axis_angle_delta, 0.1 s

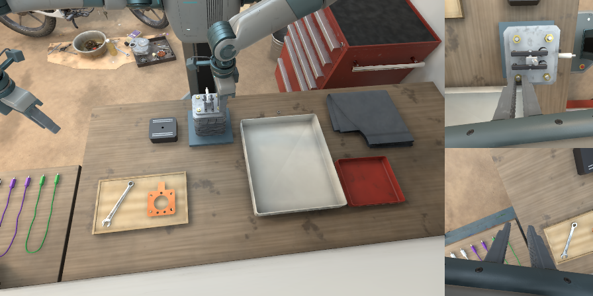R 558 -511 227, 0 0 -100, 52 85 0, 33. L 508 24 183, 0 0 -100, -99 -10 0, 12. Base. Camera 973 -44 813, -43 7 -90, 12 99 2

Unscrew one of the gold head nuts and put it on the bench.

right position: 0.0 0.0 0.0; rotation: -0.97 0.04 0.24 0.1
left position: -0.3 -0.2 0.0; rotation: 0.00 -0.02 1.00 28.1; gripper: 0.0
base: 0.0 0.0 0.0
